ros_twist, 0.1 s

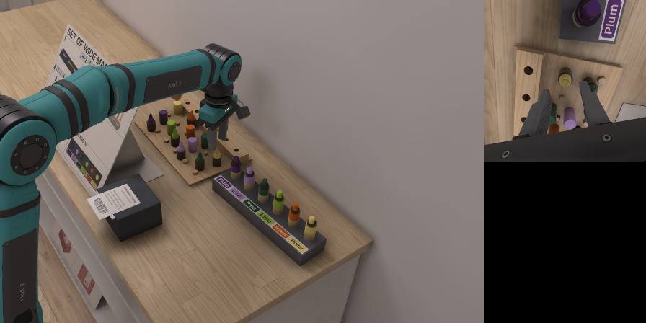R 709 187 92, 0 0 -100, -93 -38 0, 38. Base. Camera 61 -710 971, 48 59 -65, 80 -60 5

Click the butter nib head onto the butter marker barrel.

twist: {linear: {x: -0.002, y: 0.000, z: -0.046}, angular: {x: 0.00, y: 0.00, z: 0.00}}
gripper: {position: 0.038}
cmd_vel: {linear: {x: 0.000, y: 0.000}, angular: {z: 0.00}}
